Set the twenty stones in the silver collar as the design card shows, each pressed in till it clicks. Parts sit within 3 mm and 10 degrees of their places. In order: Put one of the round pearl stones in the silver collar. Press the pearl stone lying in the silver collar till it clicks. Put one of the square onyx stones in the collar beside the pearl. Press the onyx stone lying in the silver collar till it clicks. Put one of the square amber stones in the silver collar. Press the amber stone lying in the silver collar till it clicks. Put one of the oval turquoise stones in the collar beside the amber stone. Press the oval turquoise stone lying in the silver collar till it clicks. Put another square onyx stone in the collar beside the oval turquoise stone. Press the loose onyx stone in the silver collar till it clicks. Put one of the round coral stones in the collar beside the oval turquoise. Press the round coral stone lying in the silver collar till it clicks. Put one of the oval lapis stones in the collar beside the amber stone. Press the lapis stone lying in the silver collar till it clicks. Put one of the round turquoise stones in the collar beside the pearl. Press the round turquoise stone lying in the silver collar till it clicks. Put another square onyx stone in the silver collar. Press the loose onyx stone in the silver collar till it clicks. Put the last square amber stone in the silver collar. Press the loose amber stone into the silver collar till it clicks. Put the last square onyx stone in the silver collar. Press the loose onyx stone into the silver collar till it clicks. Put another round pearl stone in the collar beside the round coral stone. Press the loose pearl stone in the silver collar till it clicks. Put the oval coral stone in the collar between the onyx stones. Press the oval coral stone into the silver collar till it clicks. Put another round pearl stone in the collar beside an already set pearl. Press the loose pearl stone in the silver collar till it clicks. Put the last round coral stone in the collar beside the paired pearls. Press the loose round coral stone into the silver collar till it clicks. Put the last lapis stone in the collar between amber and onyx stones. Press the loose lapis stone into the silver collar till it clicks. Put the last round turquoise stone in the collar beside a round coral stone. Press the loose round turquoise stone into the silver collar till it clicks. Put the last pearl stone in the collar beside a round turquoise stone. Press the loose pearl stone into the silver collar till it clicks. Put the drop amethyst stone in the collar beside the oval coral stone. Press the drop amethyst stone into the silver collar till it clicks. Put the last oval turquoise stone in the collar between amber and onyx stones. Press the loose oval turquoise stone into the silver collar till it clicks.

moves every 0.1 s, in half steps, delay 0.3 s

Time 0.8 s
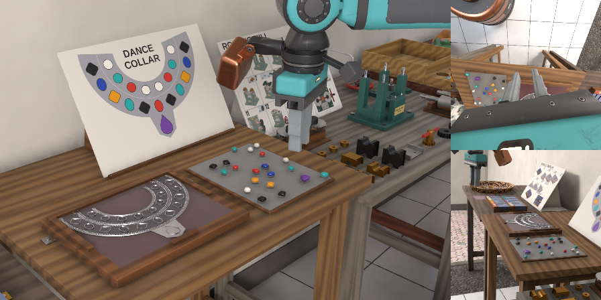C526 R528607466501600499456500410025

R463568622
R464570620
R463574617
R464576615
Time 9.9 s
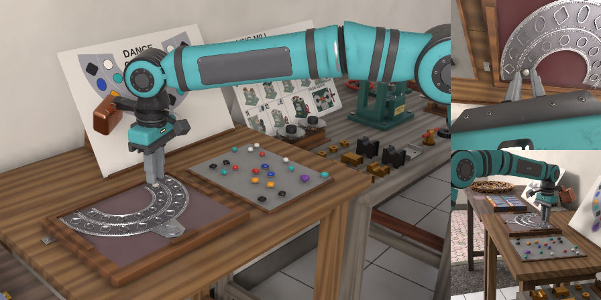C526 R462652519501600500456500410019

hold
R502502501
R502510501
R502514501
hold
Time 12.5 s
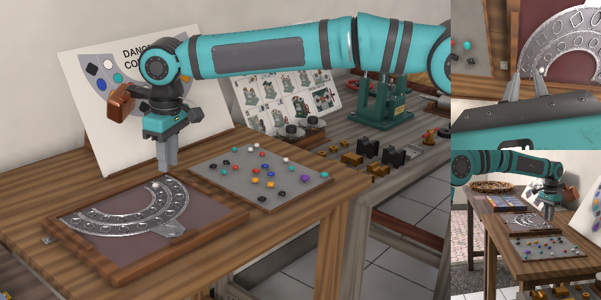C526 R468648525500600500456500410026

R568534566
R548536546
R527524525
R515512511
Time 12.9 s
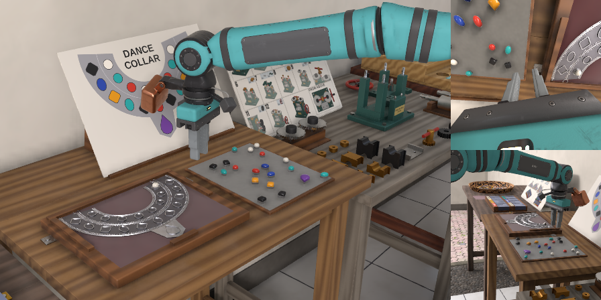C526 R486649542499600500454500411026

hold
hold
hold
hold
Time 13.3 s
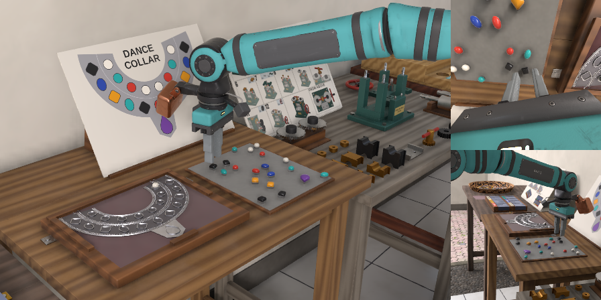C526 R492654548500600500454500411026

hold
R501498498
hold
hold
R500498500
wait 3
R503512499
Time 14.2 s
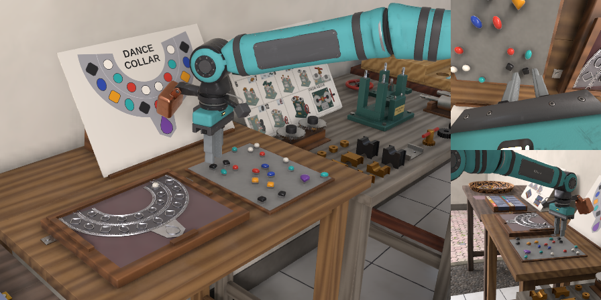C526 R492654548500600500454500411026

R501526498
R501530498
R501522498
hold
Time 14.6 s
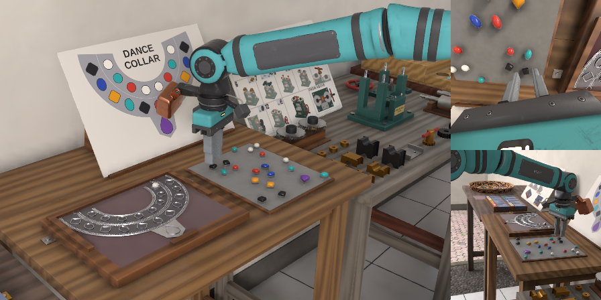C526 R491655549500600500454500411026

hold
hold
R503498499500502500474
hold
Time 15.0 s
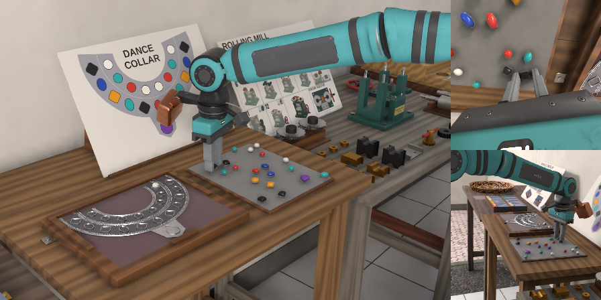C526 R491659548500600500454500411026

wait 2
R502494501
R502478501
R502462501
R503464499
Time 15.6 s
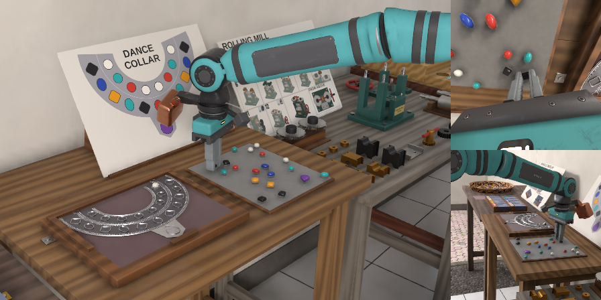C526 R491659548500600500453500412014

hold
R501492498
hold
hold
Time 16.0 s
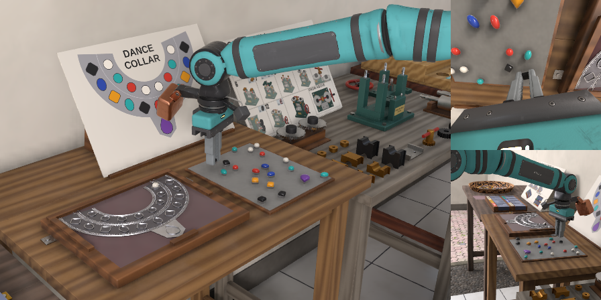C526 R492655548500600500453500412014

hold
R489480487500488500500
R473464471500478500500
R446458442500462500500
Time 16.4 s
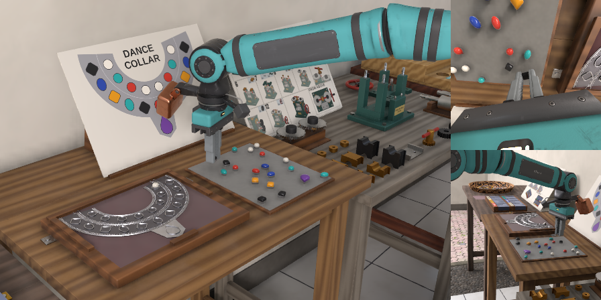C526 R491654548500600500453500412014

R425464421500454500500
R415478410500450500500
R418492414500454500500
R432506429499460502500
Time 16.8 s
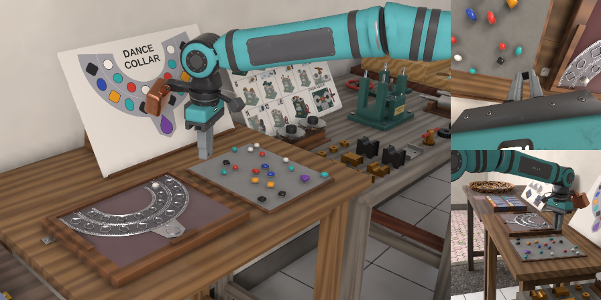C526 R486649542500600500467500406014

R450514446497470501500
R468522463497482501500
R482526478
R493526489
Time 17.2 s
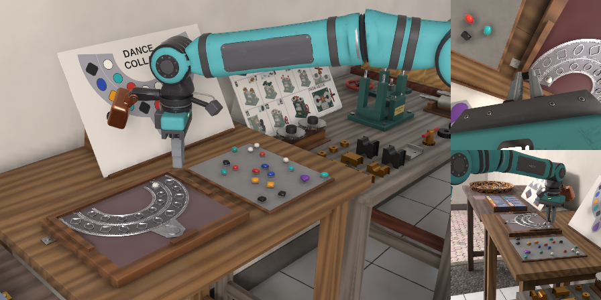C526 R472649529500600501493501400014

R498522496
R500518500
R502512501
hold
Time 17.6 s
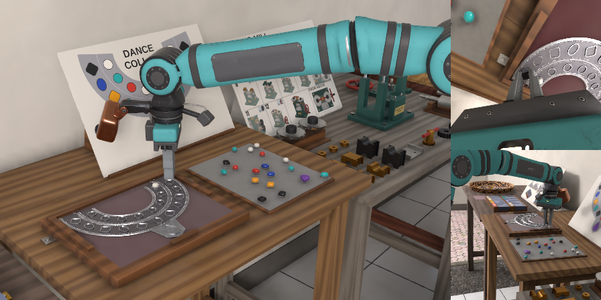C526 R469653525500600500499500400014

R504500500
hold
hold
R502498501
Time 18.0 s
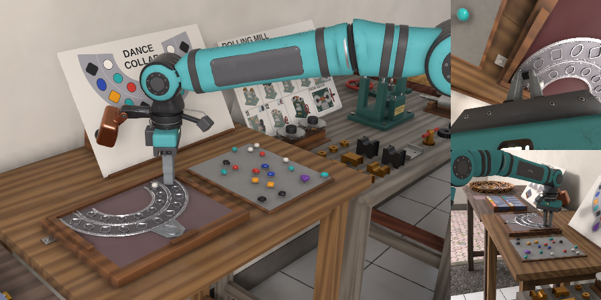C526 R468656525500600500499500400014

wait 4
R503498502
hold
hold
R502498501500498500510
R502498501500498500506
hold
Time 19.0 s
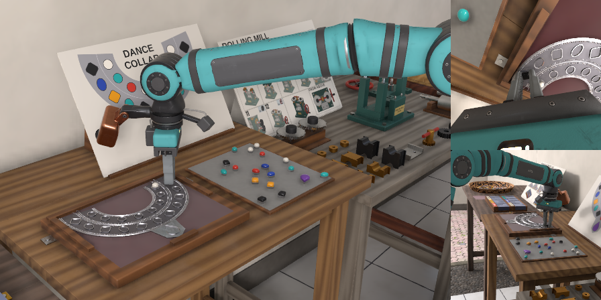C526 R469656525500600500499500400014

hold
R503488499
R503476499
R503470499
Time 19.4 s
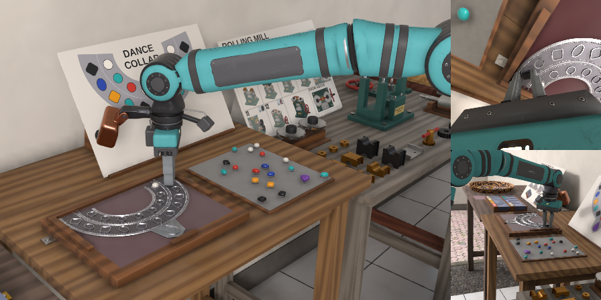C526 R468656525500600500499500400020

R502476501
hold
hold
hold
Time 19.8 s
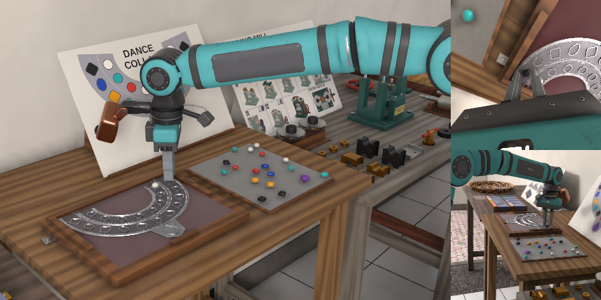C526 R469653525500600500499500400020

R503496499502500501480
hold
hold
R503498502
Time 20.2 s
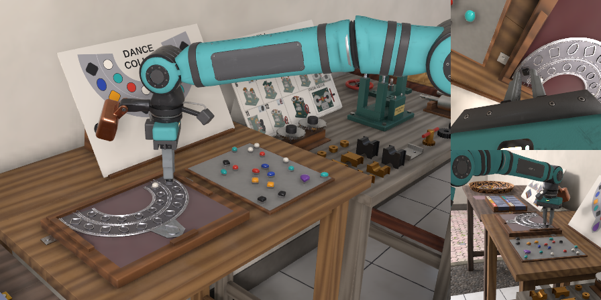C526 R468652525500600500499500400020

R503504502
R503514502
R502522501
R502524501
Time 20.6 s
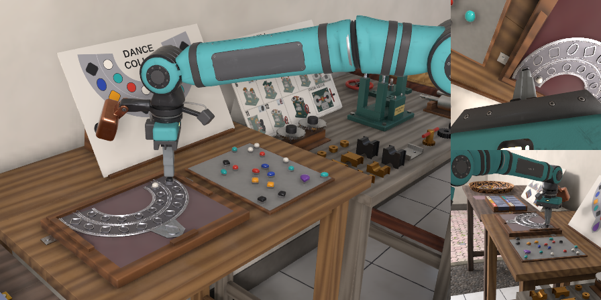C526 R468652525500600500499500400000

R502522501
hold
hold
hold
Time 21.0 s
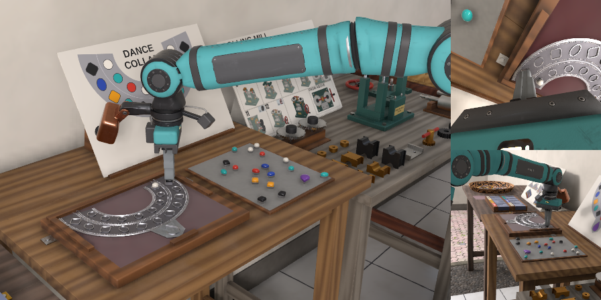C526 R469654525499600501499501400000

R502498501
R506476501498500499526
R526462503
R555450508500500500500
R594456512
R623468519500498500500
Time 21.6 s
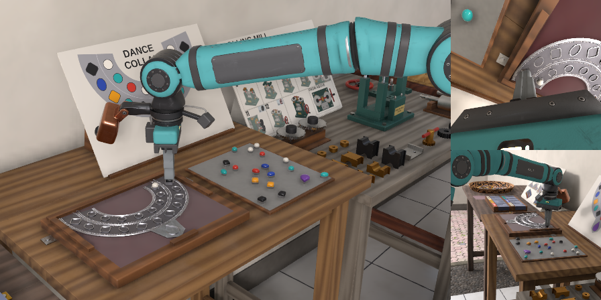C526 R468654525500600500499500400004

R642484521
R648498522500498500500
R645516520
R633528521500498500500
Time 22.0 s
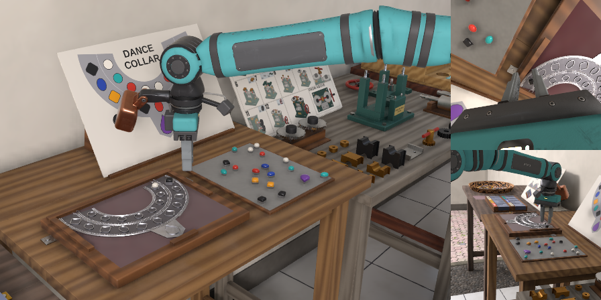C526 R481647527500600500500500400026

R606538516
R576538511
R543528506
hold
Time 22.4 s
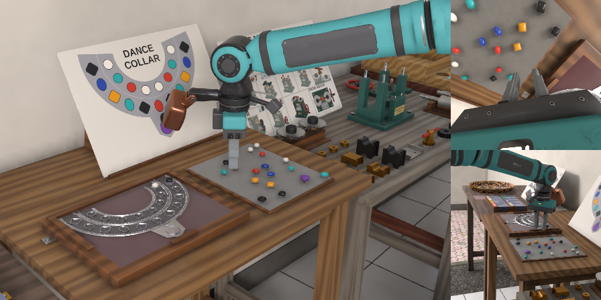C526 R506649530499600500501500400026

hold
hold
hold
R502512501
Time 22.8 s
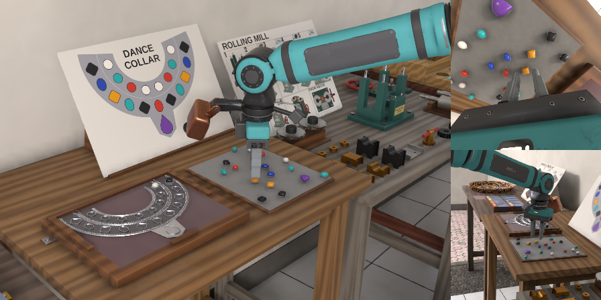C526 R515654532500600500501500400026

R502526501
R500530500
R501522498
hold
R503502499
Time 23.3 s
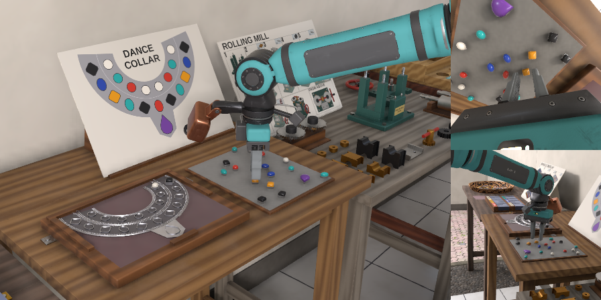C526 R515655532500600500501500400026

hold
R502498501500502500474
hold
hold
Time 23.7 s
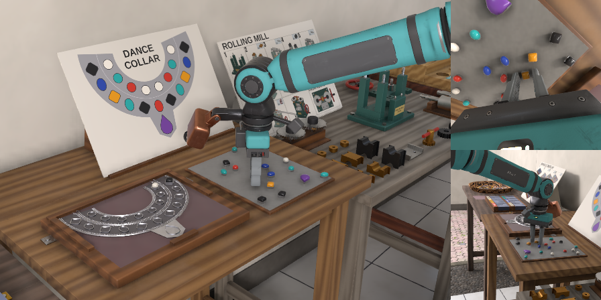C526 R515659532500600500501500400026

hold
hold
hold
R503494499
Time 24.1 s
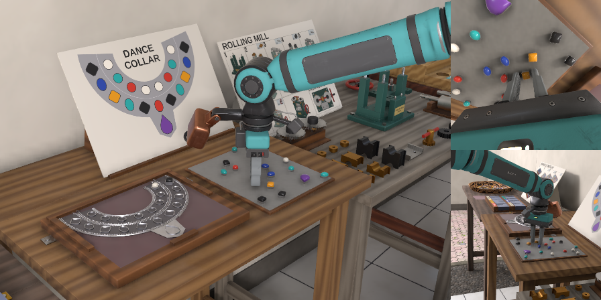C526 R515659532500600500501500400015

R503478499
R503462499
R501464498
hold
hold
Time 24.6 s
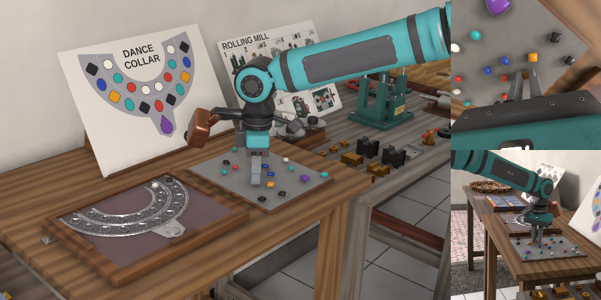C526 R515659532500600500501500400014

R502496501
hold
hold
hold
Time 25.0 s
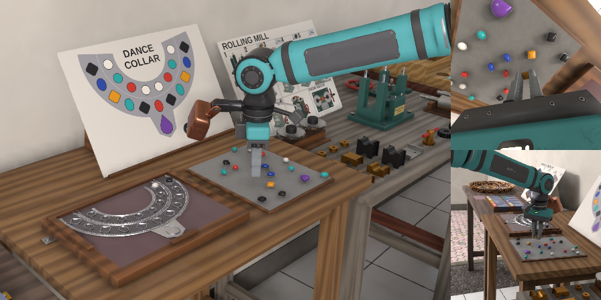C526 R515654532500600500501500400014

R485480489
R464462477
R429452459
R402454442
R382468433
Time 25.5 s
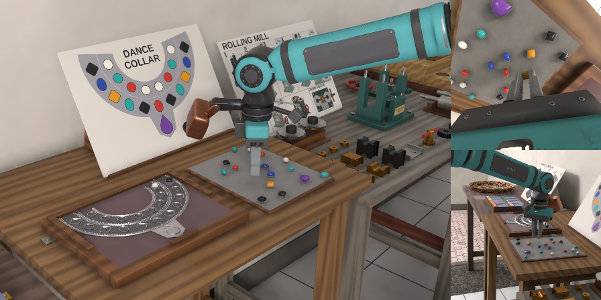C526 R514653531500600500500500400014

R376480427
R381496430500502500500
R391508436
R414518449
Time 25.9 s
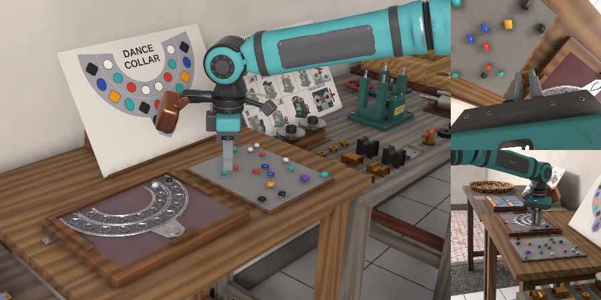C526 R497646522500600500500500400014

R435526461
R460528477
R477532487
R491528495
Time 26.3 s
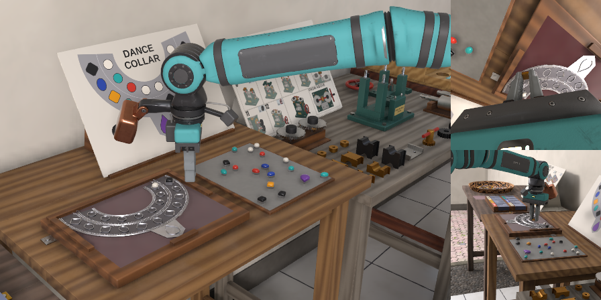C526 R479648512501600500500500400014

R498524499
R502518501
R503512502
hold
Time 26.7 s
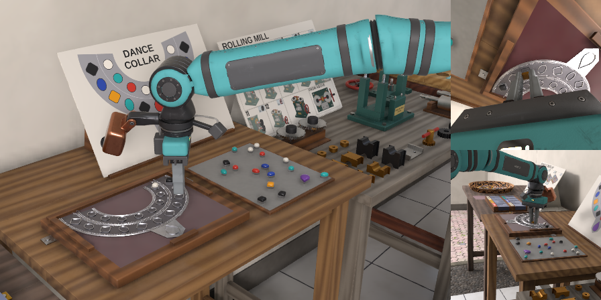C526 R475653509501600500500500400014

R502500501
hold
hold
R503498499499500502510
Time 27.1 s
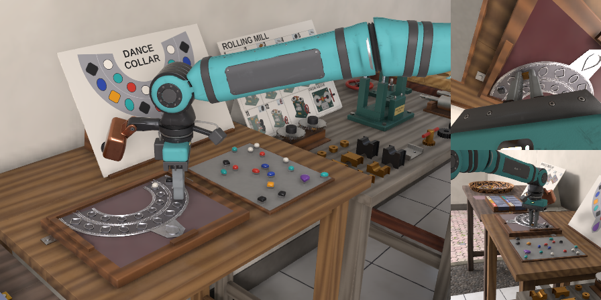C526 R475656509500600500500500400014

R503498499499500502506
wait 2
R502488501
R502476501
R502470501
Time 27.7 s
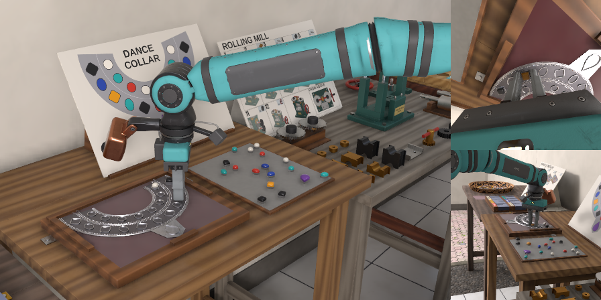C526 R475656509500600500500500400020

R503476502
hold
hold
hold
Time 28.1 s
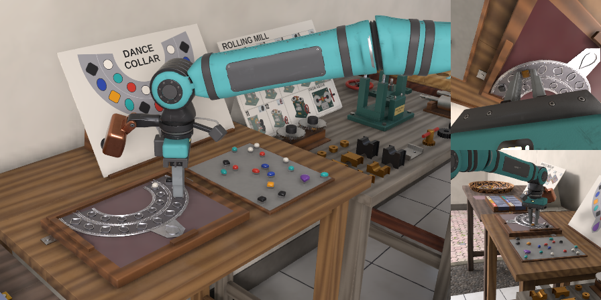C526 R475653509500600500500500400020

R503498499500500500480
hold
hold
hold
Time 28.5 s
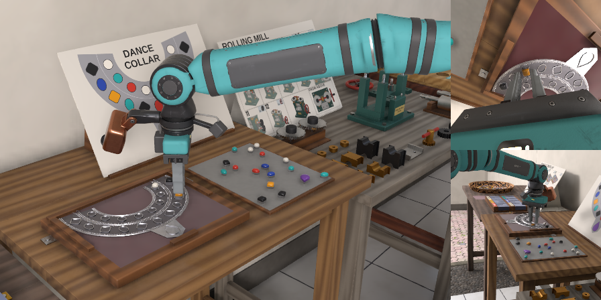C526 R475652509500600500500500400020

R502502501
R502514501
R502522501
R502524501
R502522501
